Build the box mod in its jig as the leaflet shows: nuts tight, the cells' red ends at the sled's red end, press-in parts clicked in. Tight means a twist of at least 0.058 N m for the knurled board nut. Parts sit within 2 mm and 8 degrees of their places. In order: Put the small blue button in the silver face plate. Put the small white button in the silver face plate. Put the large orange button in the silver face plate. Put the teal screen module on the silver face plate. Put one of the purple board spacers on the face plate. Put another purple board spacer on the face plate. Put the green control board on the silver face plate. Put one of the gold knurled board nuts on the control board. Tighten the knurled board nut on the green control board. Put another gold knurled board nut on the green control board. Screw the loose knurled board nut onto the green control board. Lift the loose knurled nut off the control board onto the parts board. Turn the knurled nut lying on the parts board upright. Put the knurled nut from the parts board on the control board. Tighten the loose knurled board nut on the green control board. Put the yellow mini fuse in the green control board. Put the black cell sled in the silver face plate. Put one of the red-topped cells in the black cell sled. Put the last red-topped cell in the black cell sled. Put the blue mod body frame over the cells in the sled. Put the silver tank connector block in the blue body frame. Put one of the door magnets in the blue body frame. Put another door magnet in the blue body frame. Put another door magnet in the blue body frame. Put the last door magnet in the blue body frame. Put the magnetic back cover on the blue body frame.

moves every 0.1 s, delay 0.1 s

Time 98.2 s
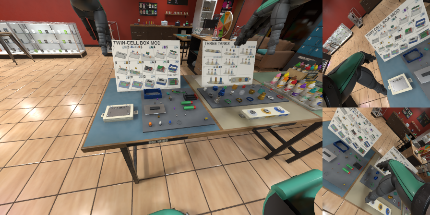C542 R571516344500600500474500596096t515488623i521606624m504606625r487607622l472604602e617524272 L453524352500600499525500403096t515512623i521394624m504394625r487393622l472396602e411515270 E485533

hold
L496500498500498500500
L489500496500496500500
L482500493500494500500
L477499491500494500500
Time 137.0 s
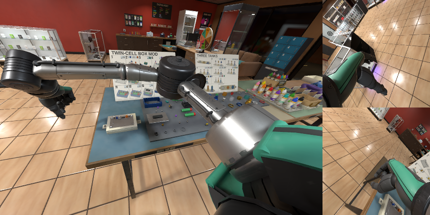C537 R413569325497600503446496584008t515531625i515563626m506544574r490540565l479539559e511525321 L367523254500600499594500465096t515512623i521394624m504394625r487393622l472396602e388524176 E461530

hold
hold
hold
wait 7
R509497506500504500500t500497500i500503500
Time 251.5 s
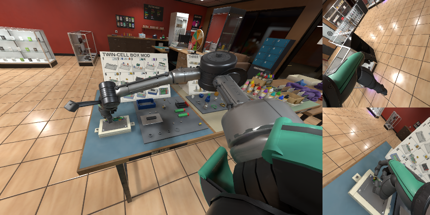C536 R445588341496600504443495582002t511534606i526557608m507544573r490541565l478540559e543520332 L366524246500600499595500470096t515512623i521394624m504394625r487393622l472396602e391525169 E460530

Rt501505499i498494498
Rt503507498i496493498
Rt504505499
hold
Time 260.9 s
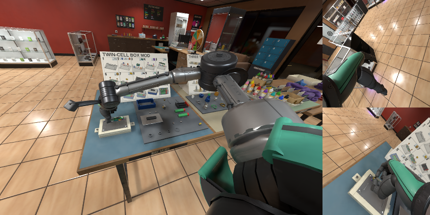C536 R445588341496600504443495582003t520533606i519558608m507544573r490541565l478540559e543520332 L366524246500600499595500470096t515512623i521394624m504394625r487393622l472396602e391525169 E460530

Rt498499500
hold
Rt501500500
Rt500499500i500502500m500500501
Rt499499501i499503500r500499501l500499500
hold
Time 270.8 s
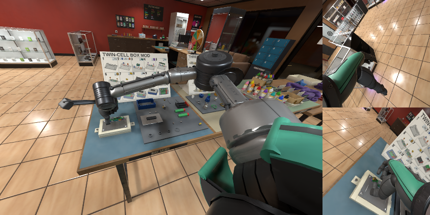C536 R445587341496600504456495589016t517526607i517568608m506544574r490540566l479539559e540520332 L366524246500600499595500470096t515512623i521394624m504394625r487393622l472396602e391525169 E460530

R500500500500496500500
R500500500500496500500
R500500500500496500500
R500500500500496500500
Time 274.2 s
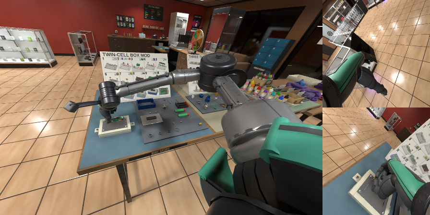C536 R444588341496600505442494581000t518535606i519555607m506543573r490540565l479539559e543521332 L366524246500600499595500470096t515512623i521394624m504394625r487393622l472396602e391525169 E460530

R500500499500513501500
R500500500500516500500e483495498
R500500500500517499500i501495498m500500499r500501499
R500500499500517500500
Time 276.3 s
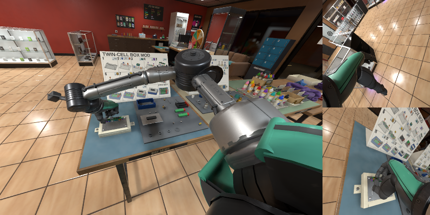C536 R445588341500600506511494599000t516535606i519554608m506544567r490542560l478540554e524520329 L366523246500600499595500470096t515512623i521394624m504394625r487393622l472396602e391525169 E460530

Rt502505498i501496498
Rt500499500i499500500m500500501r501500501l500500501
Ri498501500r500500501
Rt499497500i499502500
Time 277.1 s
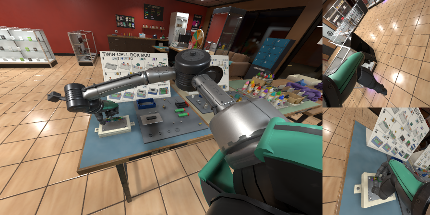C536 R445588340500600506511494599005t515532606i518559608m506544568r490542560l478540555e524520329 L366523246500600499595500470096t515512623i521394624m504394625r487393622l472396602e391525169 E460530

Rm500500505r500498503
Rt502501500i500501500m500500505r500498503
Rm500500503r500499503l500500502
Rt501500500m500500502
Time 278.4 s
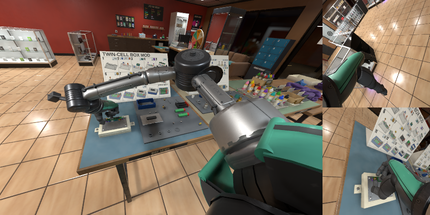C536 R445588340500600506510494599006t517532606i518562608m506543574r490540566l478539560e525520329 L366523246500600499595500470096t515512623i521394624m504394625r487393622l472396602e391525169 E460530

R500500501500481500500
R500500501500481500500
R500500501500480500500e518499503
R500500500500480500500
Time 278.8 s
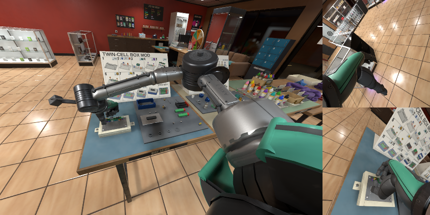C536 R445588341499600506486494599006t517532606i518562608m506543574r490540566l478539560e530520330 L366523246500600499595500470096t515512623i521394624m504394625r487393622l472396602e391525169 E460530

R500500500500480500500
R500500500499480500500
R500500501499480501500e519499501
R500499501500482501500
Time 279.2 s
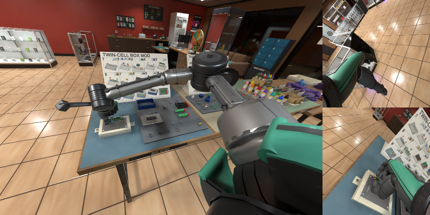C536 R444589341498600505458495591006t517532606i518562608m506543574r490540566l478539560e538521332 L366524246500600499595500470096t515512623i521394624m504394625r487393622l472396602e391525169 E460530

R500499500500488501500
hold
hold
hold
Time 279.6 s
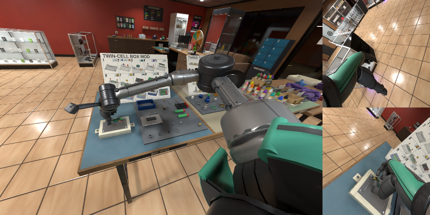C536 R444591344496600504443494582006t517532606i518562608m506543574r490540566l478539560e542523334 L365527249500600499595500470096t515512623i521394624m504394625r487393622l472396602e390527172 E460530

hold
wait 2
Rt500505500i500495500
hold
Ri501495500
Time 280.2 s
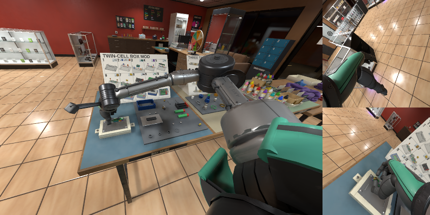C536 R444589341496600504443494582004t517533606i518561608m506543574r490540566l478539560e543522332 L365525246500600499595500470096t515512623i521394624m504394625r487393622l472396602e391525169 E460530

Rt500497500i501495500
Ri501495500
Rt501506496i501493496m500500499r500501499l501500499
Rt502516491i503487490m500500497r500500497l501500497
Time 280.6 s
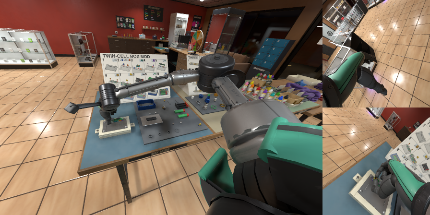C536 R444589341496600504443494582001t517533607i519555609m507543574r490540566l478539560e543521332 L365525246500600499595500470096t515512623i521394624m504394625r487393622l472396602e391525169 E460530

Rt503522487i504482485
R500500500500504500500t503520487m500500497r500500497l501500497
R500500500500510500500t503522486i505479484m500500497r500500497l501500497
R500500500500515500500m500500497r500500497
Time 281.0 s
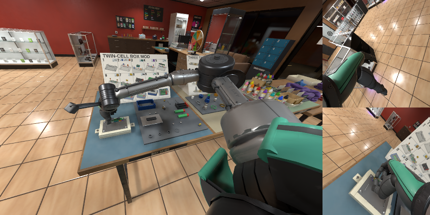C536 R444589341496600504446494584000t517535606i519555608m507543570r490540562l479539556e541522332 L365525246500600499595500470096t515512623i521394624m504394625r487393622l472396602e391525169 E460530

R500500499500516500500m500500497r500500497l500500498
R501500499501516500500m500500497r500500497l500500498
R501500499500516500500
R500500499500517499500m500500497r499501498l500501498e481496497
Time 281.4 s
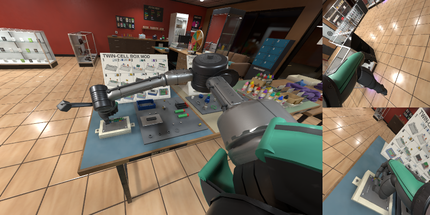C536 R444589341497600505464494593000t516536606i519555609m507543567r491540559l479539554e537522332 L365525246500600499595500470096t515512623i521394624m504394625r487393622l472396602e391525169 E460530

R500500499500517499500
R500500500500517500500t504520487i504481485m500501498
R501500500500516500500t505522485i505479483m500501498r500501499l500501499
R501500499500513500500
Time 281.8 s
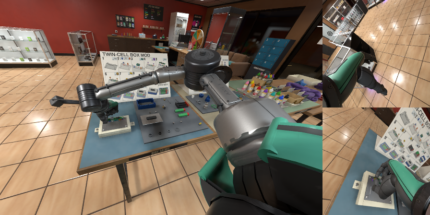C536 R444588341498600505490495599000t516536606i519555609m507544564r490540557l479540552e529520330 L366523246500600499595500470096t515512623i521394624m504394625r487393622l472396602e391524169 E460530

Rm500501499r500502499l500501499
hold
hold
hold
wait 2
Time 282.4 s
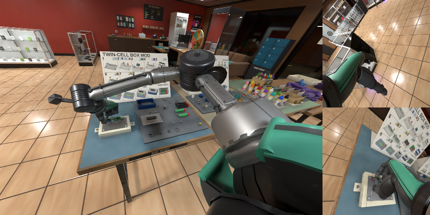C536 R445588341499600505498495600000t516536606i519555609m507545562r490542556l478541551e527520330 L366524246500600499595500470096t515512623i521394624m504394625r487393622l472396602e391525169 E460530

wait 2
Rt503513493i503487492
Rt500501499i500498499
Rt500499500i500501500
Rt500498500i500502500
Rt500497500i500503500
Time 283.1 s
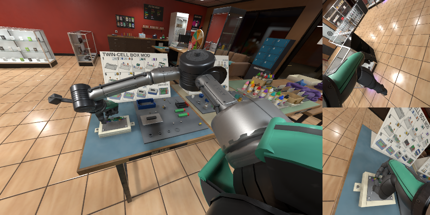C536 R445588341499600505498495600000t516535606i519555609m507545562r490542556l478541551e527520330 L366524246500600499595500470096t515512623i521394624m504394625r487393622l472396602e391525169 E460530

Rt500497500i500503500
Rt501496500i500506499m500499504r500498502l500499502
Rt501499500i499504499m500499506r500498506l501498505
Rt501500500m500500506l500499504
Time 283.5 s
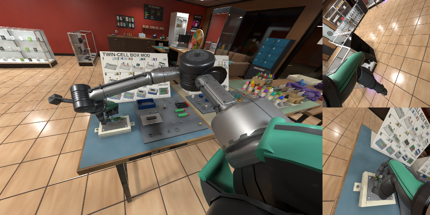C536 R445588341499600505499495600007t516531606i518561608m507544565r490541557l478541552e527520330 L366524246500600499595500470096t515512623i521394624m504394625r487393622l472396602e391525169 E460530

Rt501501500m500500506
Rm500500505r500500502l500500502
Rm500499504r500500502
Rm499500502r500500502
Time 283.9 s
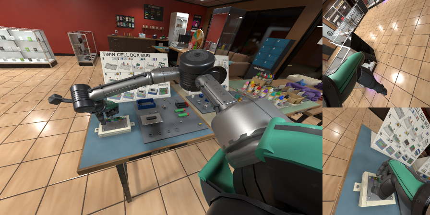C536 R445588341499600505499495600006t517532606i518562608m507544572r490540563l478540556e527520330 L366524246500600499595500470096t515512623i521394624m504394625r487393622l472396602e391525169 E460530

Rm499500502r500500502l500500502
Rm500500501r500500502
Rr500500502
Rl501500501
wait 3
R500496500
R501492502500501500500t500498500i500502500
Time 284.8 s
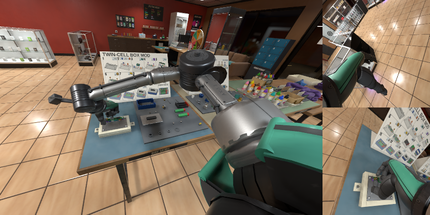C536 R445588341499600505499495600006t517532606i518562608m506544574r490540566l479540559e527520330 L366524246500600499595500470096t515512623i521394624m504394625r487393622l472396602e391525169 E460530

R508490507500503500500
R517490515500505500500
R528492524500506500500e526497504
R536494531500507500500e533498504
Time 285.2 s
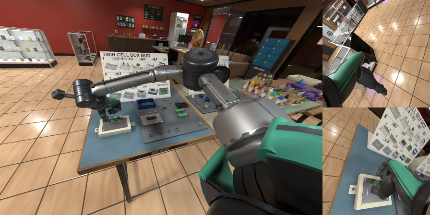C536 R449584345499600506503495600009t517530606i518564608m506544574r490540566l479540559e533519331 L366524246500600499595500470096t515512623i521394624m504394625r487393622l472396602e391525169 E460530

R541497535500507500500e536499503
R541499536500507500500e536503502
R541500535500506500500e535503500
R540501535500506500500
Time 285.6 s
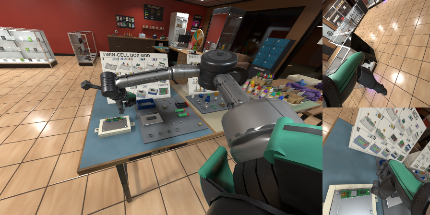C536 R463583358499600505512495599009t517530606i518564608m506544574r490540566l479540559e545519332 L366524246500600499595500470096t515512623i521394624m504394625r487393622l472396602e391525169 E460530

R540500535500506500500
R541504535500506499500
R541503535500506500500
R541504535500506500500e526505495
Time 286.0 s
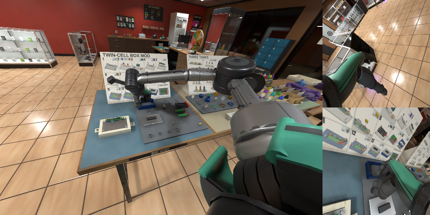C536 R480584373500600505520495598009t517530606i518564608m506544574r490540566l479540559e558522331 L366524246500600499595500470096t515512623i521394624m504394625r487393622l472396602e391525169 E460530

R540505535501506500500e520504495
R540505535501506500500e518505495
R540506535500507500500
R540507534500507500500
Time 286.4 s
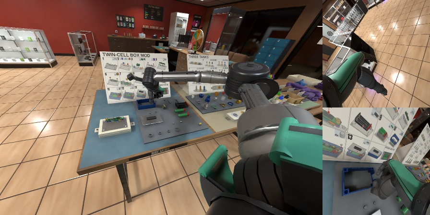C536 R496586388500600505529495596009t517530606i518564608m506544574r490540566l479540559e568524329 L366524246500600499595500470096t515512623i521394624m504394625r487393622l472396602e391525169 E460530

R535508530501506500500
R529508525501506500500
R520509518500505500500
R512507511500504500500
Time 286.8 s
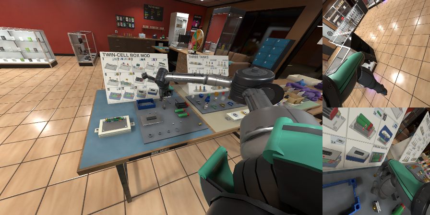C536 R512590402500600505538495592009t517530606i518564608m506544574r490540566l479540559e572528328 L366524246500600499595500470096t515512623i521394624m504394625r487393622l472396602e391525169 E460530

R505504505
R502501501501501500500
hold
hold
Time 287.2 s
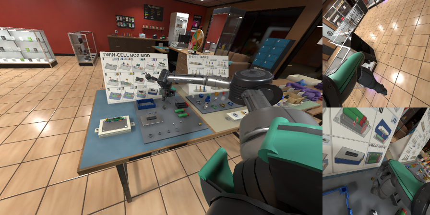C536 R514592404500600505541495591009t517530606i518564608m506544574r490540566l479540559e572529328 L366524246500600499595500470096t515512623i521394624m504394625r487393622l472396602e391525169 E460530

hold
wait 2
R498504502
R497509504
R498511503t500502499i500497499m500500499r500500499
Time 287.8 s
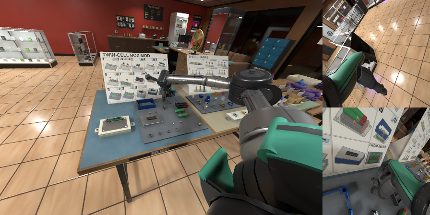C536 R513594405500600505541495591009t517530606i518564608m506544574r490540566l479540559e570529329 L366524246500600499595500470096t515512623i521394624m504394625r487393622l472396602e391525169 E460530

R500509501t500501500i500498500m500500501r499500500e496500502
R500505500t500502499i500498499m499500500r500500499e499498500
Rt500500501i500500501m500500501r500500501
hold
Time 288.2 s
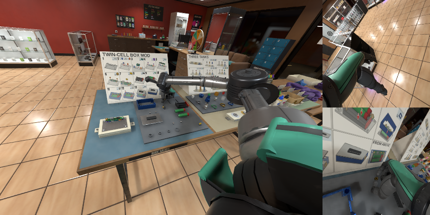C536 R513596405500600505541495591006t517532605i518562607m506543574r490540566l479540559e570529329 L366524246500600499595500470096t515512623i521394624m504394625r487393622l472396602e391525169 E460530

Rt500501501i500498501
Rt500504501i500495500
Rt500504500i500494499
Ri501494500
Ri501495500
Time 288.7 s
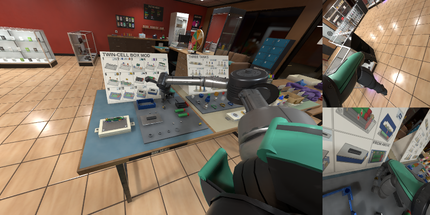C536 R513596405500600505541495591002t517534607i518559608m507543574r490540566l479540559e570529329 L366524246500600499595500470096t515512623i521394624m504394625r487393622l472396602e391525169 E460530

Rt500498499i500499499r500500499
Rt501501498i501498497m500500498r500500498l500500499
Ri500498498m500500497r500500497l500500497
Rt500503499i500497499m500500497r500500497
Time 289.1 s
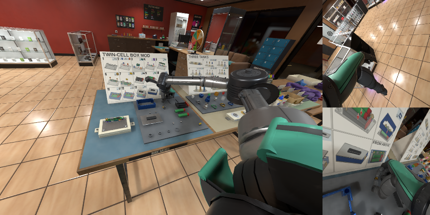C536 R513596405500600505541495591001t517534606i519556607m507544574r490540566l479540559e570529329 L366524246500600499595500470096t515512623i521394624m504394625r487393622l472396602e391525169 E460530

Rm500500497r500500497
Rm500500497r500500497l501501498
Rt501503499m500500497r500500497l501501498
Ri501497499m500500497l500501498
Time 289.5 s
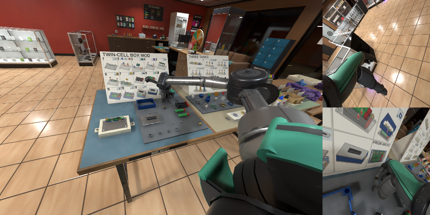C536 R513596405500600505541495591000t517535606i519556607m507544570r490540562l479540556e570529329 L366524246500600499595500470096t515512623i521394624m504394625r487393622l472396602e391525169 E460530

R500499500m500500497r500501498l500500498
R500496500
R499492499
R495487493500497500500m500501499r500501499
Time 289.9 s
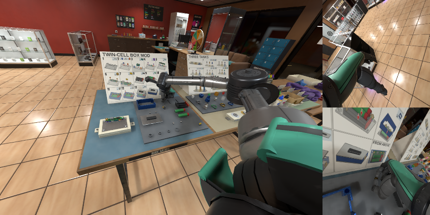C536 R513596405500600505541495591000t518535606i519555608m507544566r490541559l479541553e570529329 L366524246500600499595500470096t515512623i521394624m504394625r487393622l472396602e391525169 E460530

R488485487500493500500
R479485478500487500500
R472486471500484500500
R470487468500482500500e507496497
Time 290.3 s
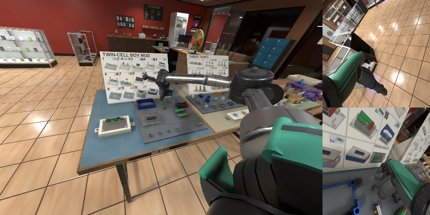C536 R507589398500600506529495596000t518535606i519555608m507545565r490542558l479540553e573527327 L366524246500600499595500470096t515512623i521394624m504394625r487393622l472396602e391525169 E460530

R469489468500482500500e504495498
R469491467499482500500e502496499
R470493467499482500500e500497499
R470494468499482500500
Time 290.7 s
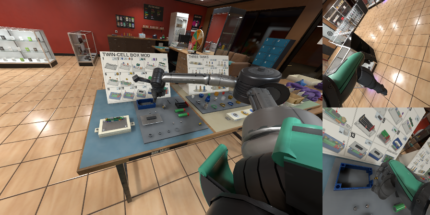C536 R496585386499600506507494600000t518535606i519555608m507545565r490542558l479540553e574526327 L366524246500600499595500470096t515512623i521394624m504394625r487393622l472396602e391525169 E460530

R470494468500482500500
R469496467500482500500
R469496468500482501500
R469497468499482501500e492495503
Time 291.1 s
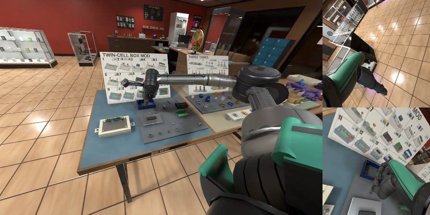C536 R482583371498600505478494597000t518535605i519555608m507545565r490542558l479540553e572525328 L366524246500600499595500470096t515512623i521394624m504394625r487393622l472396602e391525169 E460530

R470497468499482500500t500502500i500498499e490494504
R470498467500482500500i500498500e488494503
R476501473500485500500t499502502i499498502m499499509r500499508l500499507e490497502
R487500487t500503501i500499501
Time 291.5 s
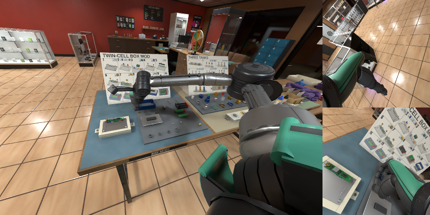C536 R469583357496600505454494588000t518538605i520552607m507545565r490542559l479540553e567523329 L365524246500600499595500470096t515512623i521394624m504394625r487393622l472396602e391525169 E460530

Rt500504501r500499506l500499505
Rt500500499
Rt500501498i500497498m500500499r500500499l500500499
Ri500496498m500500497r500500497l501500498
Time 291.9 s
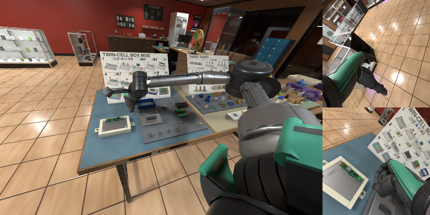C536 R468582355496600504450494587000t518540607i519552608m506543574r490540566l478539559e567523329 L366524246500600499595500470096t515512623i521394624m504394625r487393622l472396602e391525169 E460530

Rt500503499r500500498
R501499501500505500500t500501500i500499499
R502498502500512500500t500496501i499506500m500500501r500500501l500500501
R503499504500520500500t500491501i498512500m500500502r500500502
